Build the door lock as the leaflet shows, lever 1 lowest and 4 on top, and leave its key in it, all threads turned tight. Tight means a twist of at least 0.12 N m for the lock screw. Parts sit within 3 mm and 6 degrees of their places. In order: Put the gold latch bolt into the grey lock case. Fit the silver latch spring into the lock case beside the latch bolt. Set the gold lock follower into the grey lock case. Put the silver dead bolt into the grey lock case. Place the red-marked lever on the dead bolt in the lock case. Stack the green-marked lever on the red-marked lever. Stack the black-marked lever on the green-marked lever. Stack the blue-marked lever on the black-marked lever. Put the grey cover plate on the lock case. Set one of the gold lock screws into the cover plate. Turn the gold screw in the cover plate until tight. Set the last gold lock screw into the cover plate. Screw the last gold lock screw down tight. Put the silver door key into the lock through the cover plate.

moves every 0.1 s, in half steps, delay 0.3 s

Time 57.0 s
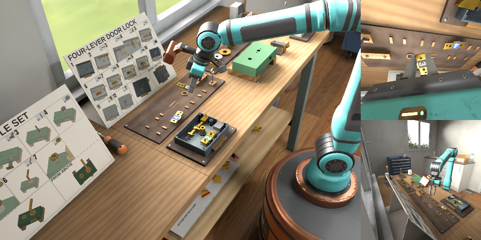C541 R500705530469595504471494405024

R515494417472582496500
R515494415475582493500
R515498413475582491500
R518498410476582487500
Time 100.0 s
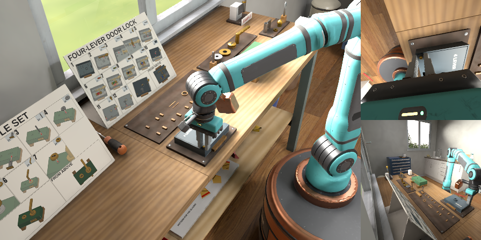C541 R509711459500600499411501546016

R502498498500360500500
R502498498500360500500
R504496499500360502500
R504496501500360502500
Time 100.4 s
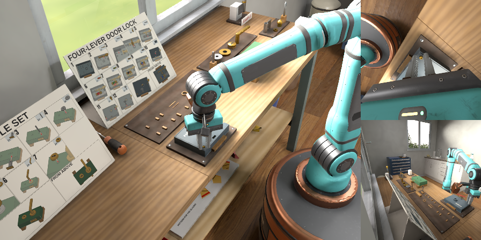C541 R509711459500600500406500466016

R504496501500360502500
R502498500500360500500
R502498500500360500500
R502498500500360500500
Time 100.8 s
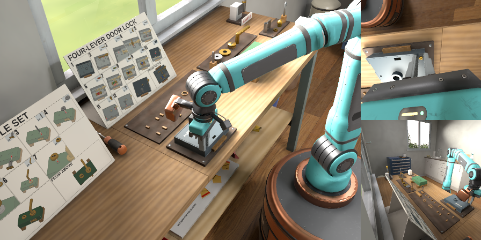C541 R509711459500600500461500408016

R502498500500360500500
R502498500500360500500
R502498500498360500500
R502496500498360500500
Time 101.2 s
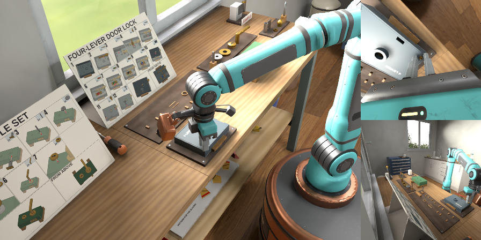C541 R509711459500600500541500409016

R502496500498360500500
R502496500500360500500
R502498500500360500500
R504498501500360500500
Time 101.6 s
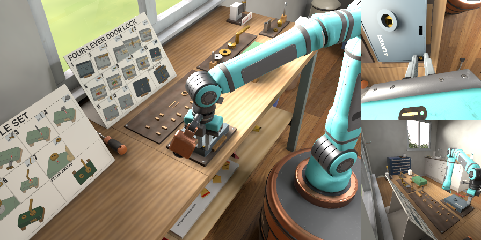C541 R509711459500600500595500469016

R504498501500360500500
R502498500500360500500
R502498500500360500500
R502498500500360500500
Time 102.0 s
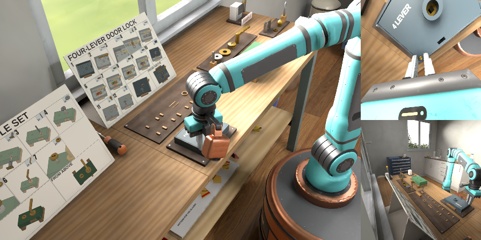C541 R509711459500600500587500549016

R502496500500374500484
R502496500500450500500
R502496498500538500500
R502498500500608500500
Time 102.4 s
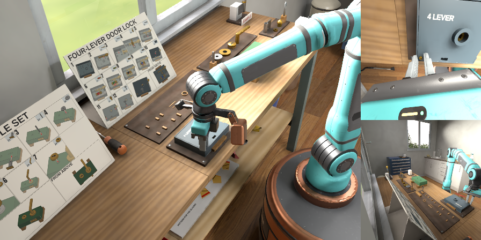C541 R509711459500600500523501597016

R502496500502634500500
R502498500500638500500
R502498500500638500500
R502498500500636500500
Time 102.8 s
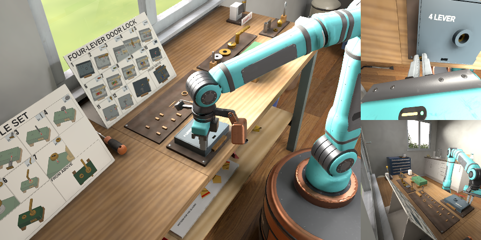C541 R509711459500600500540501592008

R504498501500638500500
R504498501500638502500
R504498501500638502500
R504498501500636502500
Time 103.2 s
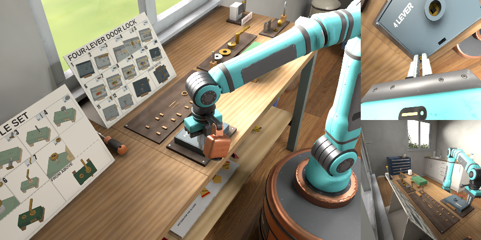C541 R509711459500600500594500534008

R504498501500636500500
R504498501500636500500
R504498501500638500500
R504498501500638500500
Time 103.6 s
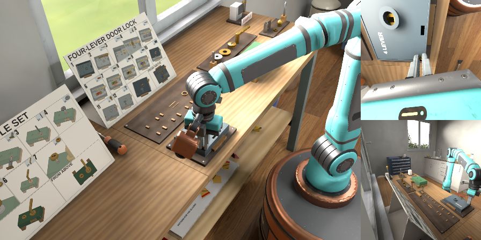C541 R509711459500600500589500455008

R504498501500638500500
R504498501500638498500
R504498501502638498500
R504498501502636498500
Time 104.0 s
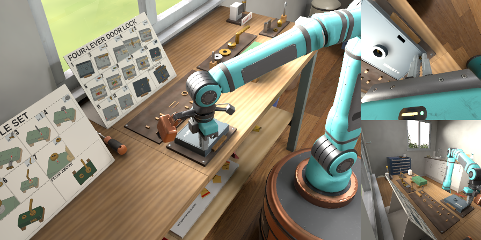C541 R509711459500600499529499404008

R504496501502636500500
R504498501500636500500
R504498501500638500500
R504498501500638498500
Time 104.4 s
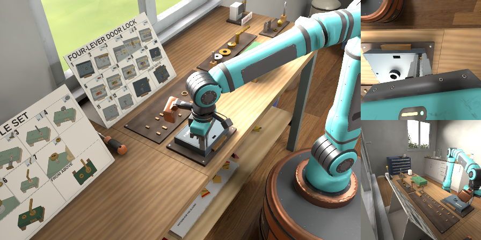C541 R509711459500600500451500413008

R504496501500638498500
R504496501500638498500
R504498501500636498500
R504498501500636498500
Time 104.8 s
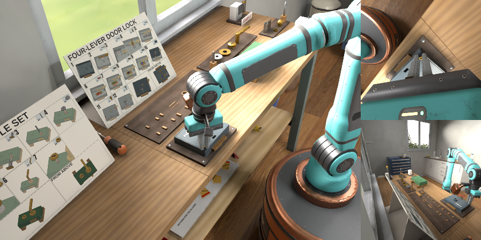C541 R509711459499600500403499475008

R504498501500636498500
R504498501500618500500
R504498501500576500500
hold
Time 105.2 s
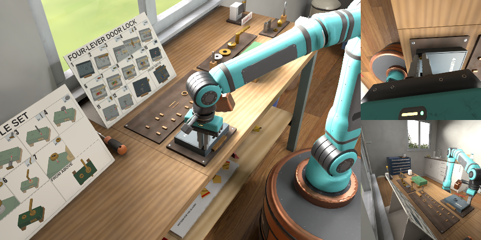C541 R509711459500600500415500553008

hold
hold
hold
R502496500500454500510
